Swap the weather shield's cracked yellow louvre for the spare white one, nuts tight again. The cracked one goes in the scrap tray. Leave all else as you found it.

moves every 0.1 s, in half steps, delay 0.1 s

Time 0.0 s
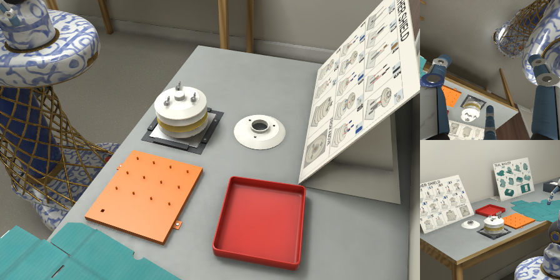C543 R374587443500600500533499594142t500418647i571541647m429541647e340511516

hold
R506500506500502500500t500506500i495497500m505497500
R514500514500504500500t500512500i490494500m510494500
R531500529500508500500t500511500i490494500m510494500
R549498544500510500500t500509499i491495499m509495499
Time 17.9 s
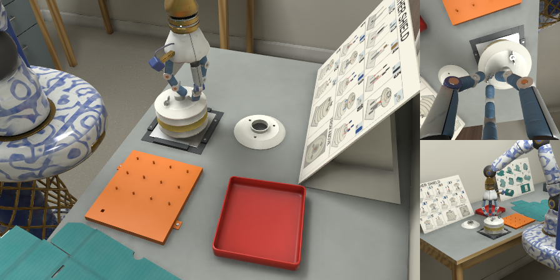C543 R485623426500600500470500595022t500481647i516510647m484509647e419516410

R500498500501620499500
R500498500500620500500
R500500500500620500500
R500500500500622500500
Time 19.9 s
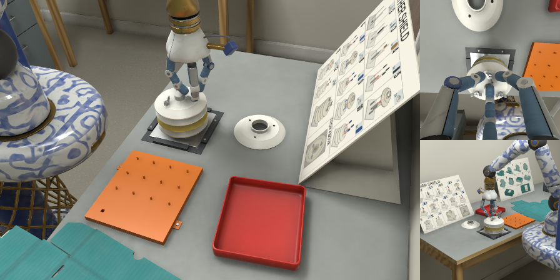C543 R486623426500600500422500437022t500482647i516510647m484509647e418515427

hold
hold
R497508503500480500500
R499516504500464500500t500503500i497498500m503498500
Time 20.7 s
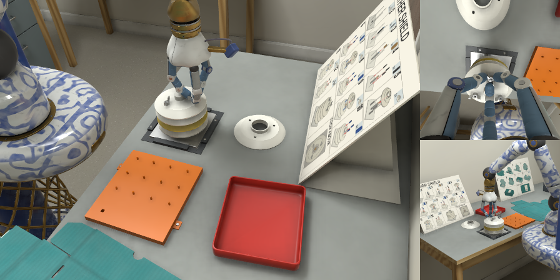C543 R486626427500600500431500428011t500486647i512507647m489505646e420515427

R500502497500448500500i495497500m503499501
R500502497500406500500i500500499m505499500
R500502497500384500500m506500500
R501500499500378500500t500501500i495497498m505501498
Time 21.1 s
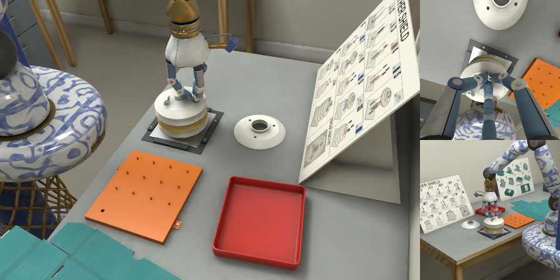C543 R485626426500600500460500408008t500486646i510506648m490502647e419515425

R501500499500378500500t500504498i490494496m508499495
R503500497500376500500t500505498i490493495m509499495
R501500499499378501500
R500502497499378501500i493495496
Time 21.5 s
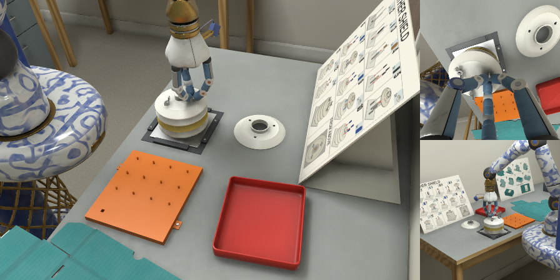C543 R485626426500600500547500412003t500489645i507504646m490500646e419515422

R501502499499378501500t500503499i492495496m511499495e502502476
R501502499499378501500t500504498i491495495m512499494
R501502499500378503500i490494495m513498494
R501502499500378503500t500504498i489494494
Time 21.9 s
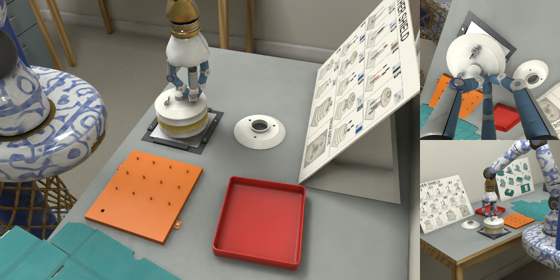C543 R486626426500600499598499482002t500490645i507504646m490500646e419515418

R501502499499378501500
R501502499499378501500
R501502499499378501500
R501502499499378501500
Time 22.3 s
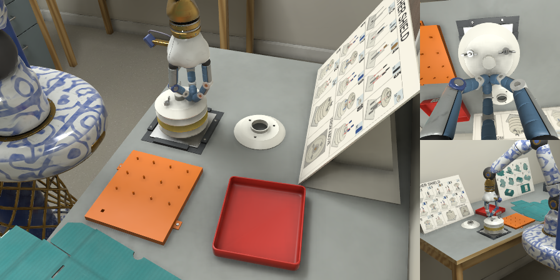C543 R486625426500600500575500566002t500490645i507504646m491499646e420516414

R501502499499378501500
R503502500499378501500m512499494
R503502500500378500500
R503504500500378500500
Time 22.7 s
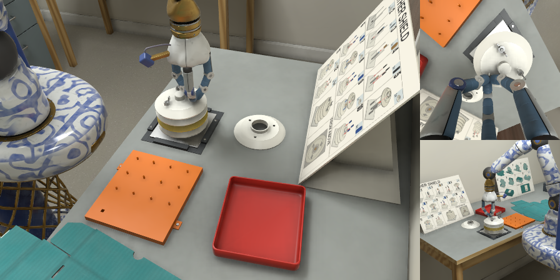C543 R486625426500600500495500600001t500490645i506504646m492499646e421517409

R501504501500378500500e507512465
R501504501499378501500
R501504501500378500500
R501504501500388500500m511498494
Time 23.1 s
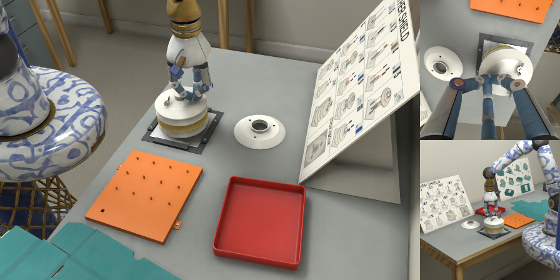C543 R486625426499600500419500558001t500490645i506504646m492499646e422519402

R501502501500428500500t500501499i495496496m506500496
R501500501t500495501i503501499m498505499
R501494501t500492502i509504501m492508501
R500486500501508499500t500492502i510504501m492508502
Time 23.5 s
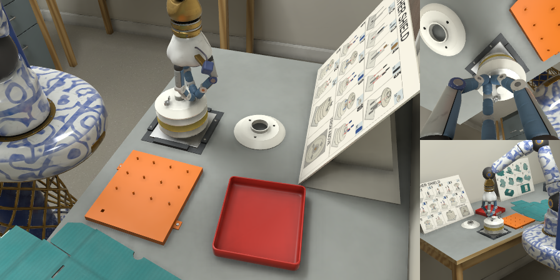C543 R486625426499600500400499508003t500489645i507505646m491500645e422521398

R499486499501550499500m493509502
R499490499500594500500i503502500m497506501
R500494500500616500500m499502500
R500498500499620499500
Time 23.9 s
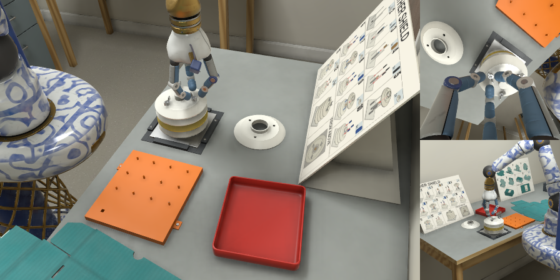C543 R486623426500600500409500542021t500482647i516509646m483510647e420519401

R499500499500620500500m501499500
R500500500501620499500
R499498499501620499500
R497498500500620500500
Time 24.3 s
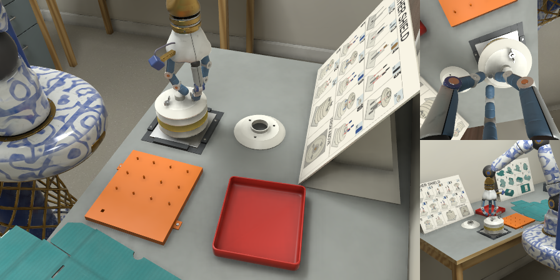C543 R486623426500600500475500597021t500481647i516509646m484509647e419516408

R500500500500620500500
R500500500500622500500
R500500500501622499500
R499500499501620499500
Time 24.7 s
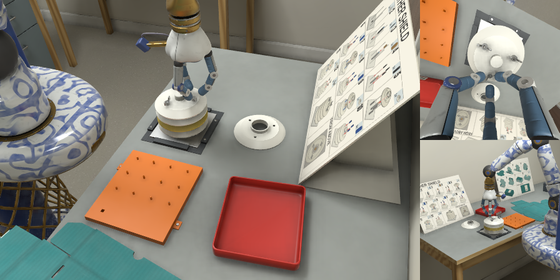C543 R486623426500600500560500580021t500481647i516510646m484509647e419515413

R499500499500620500500
R500498500500620500500
R500498500500620500500
R499500499501620499500
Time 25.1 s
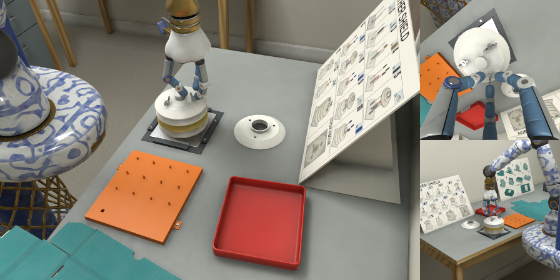C543 R486623426500600500600500503021t500481647i516510646m484509647e418515417

R499500499501620499500
R499500499500620500500
R500500500500620500500
R500500500499620499500
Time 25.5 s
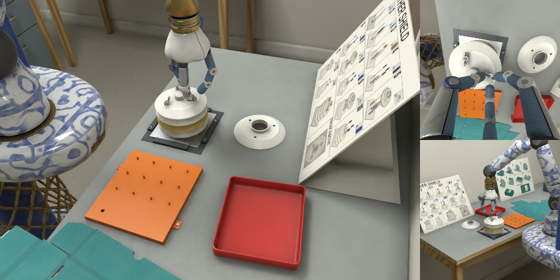C543 R485623426500600500565500424021t500481647i516510646m484509647e418515420

R500500500499620499500
R499500499501620499500
R499500499501620499500
R500498500500614500500
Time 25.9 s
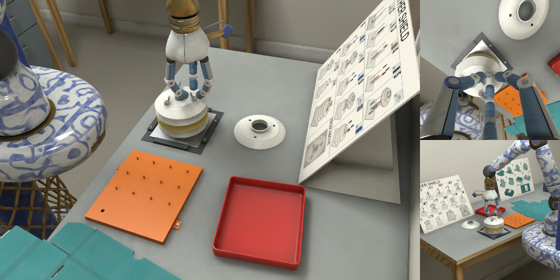C543 R485623426500600500482500402021t500481647i516510646m484509647e418514423

R500498500500576500500
R500500500499536499500
R500500500499512499500
hold
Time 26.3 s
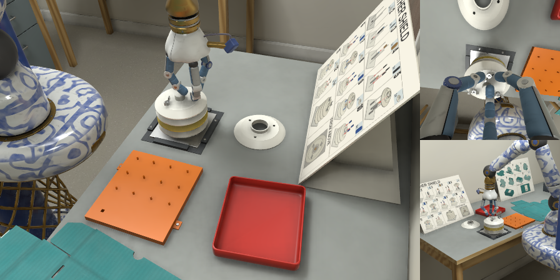C543 R485623426500600500431500428021t500481647i516510646m484509647e418514425

R500500500
hold
R500500500500502500500
R500508500500516500500
R501516501500528500500t500503500i498499500m503499500
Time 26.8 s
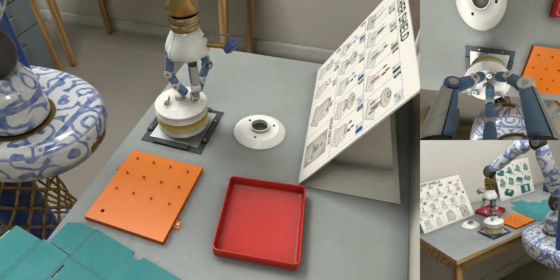C543 R485623426500600500430500429021t500481647i516510646m484509647e418514425

R501516501500520500500t500505500i496498500m504498500
Rt500505500m504497500
R497504500t500505500i501500500m503498501
R500502500500490500500t500505500m498501501
